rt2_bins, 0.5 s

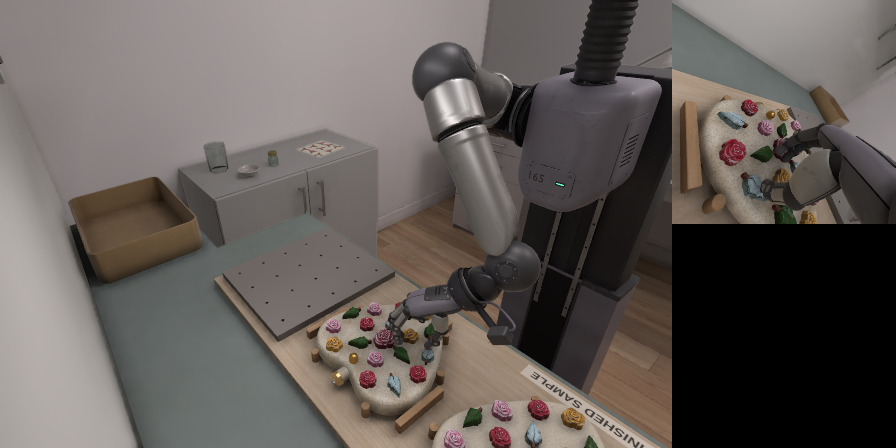R 453 6 76, 9 -10 -99, 58 -80 13, 33, tips 12 19 104, 19 64 105, 5 65 105, -8 34 55. Base. Camera 808 309 569, -49 -71 -51, -81 59 -5

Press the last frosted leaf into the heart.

0 135 104 160 146 141 89 0 127 117 126 128 142 128 128 143 128 128 128 128 128 128 128
